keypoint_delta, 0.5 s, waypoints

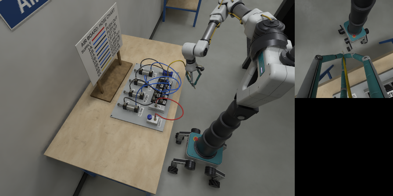R 328 948 760, 27 95 -16, -93 22 -29, 3, tips 0 -9 199, 5 3 200, -8 4 200. Base. Camera 1841, 0 83 56, 100 1 0

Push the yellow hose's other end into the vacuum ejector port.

R453349549488505505500499499t500508497i491495496m512493495 B500500500
